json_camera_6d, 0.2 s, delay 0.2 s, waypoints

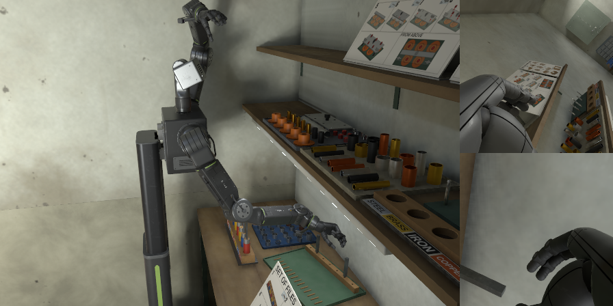R 439 375 1568, 38 67 -63, 90 -11 42, 34, tips 12 16 104, 20 63 105, 5 62 105, -9 34 55, -18 33 50. L -55 -455 1447, 41 89 -18, -33 33 88, 81, tips 13 10 103, 18 -89 104, 3 -90 105, -11 -90 102, -24 -88 86. Base. Camera 1816, -2 -95 -32
{"right": {"position": [0.439, 0.375, 1.568], "rotation": [-0.211, 0.729, 0.651, 0.900, -0.114, 0.420], "gripper": 0.034, "thumb": [0.012, 0.016, 0.104], "index": [0.020, 0.063, 0.105], "middle": [0.005, 0.062, 0.105], "ring": [-0.009, 0.034, 0.055], "little": [-0.018, 0.033, 0.050]}, "left": {"position": [-0.055, -0.455, 1.447], "rotation": [-0.849, 0.307, -0.430, -0.328, 0.333, 0.884], "gripper": 0.081, "thumb": [0.013, 0.010, 0.103], "index": [0.018, -0.089, 0.104], "middle": [0.003, -0.090, 0.105], "ring": [-0.011, -0.090, 0.102], "little": [-0.024, -0.088, 0.086]}, "base": [0.000, 0.000, 0.000]}

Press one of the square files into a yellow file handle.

{"right": {"position": [0.454, 0.403, 1.561], "rotation": [-0.197, 0.722, 0.663, 0.913, -0.111, 0.392], "gripper": 0.034, "thumb": [0.012, 0.016, 0.104], "index": [0.020, 0.063, 0.105], "middle": [0.005, 0.062, 0.105], "ring": [-0.009, 0.034, 0.055], "little": [-0.018, 0.033, 0.050]}, "left": {"position": [-0.056, -0.455, 1.447], "rotation": [-0.849, 0.307, -0.430, -0.330, 0.327, 0.886], "gripper": 0.081, "thumb": [0.013, 0.010, 0.103], "index": [0.018, -0.089, 0.104], "middle": [0.003, -0.090, 0.105], "ring": [-0.011, -0.090, 0.102], "little": [-0.024, -0.088, 0.086]}, "base": [0.000, 0.000, 0.000]}
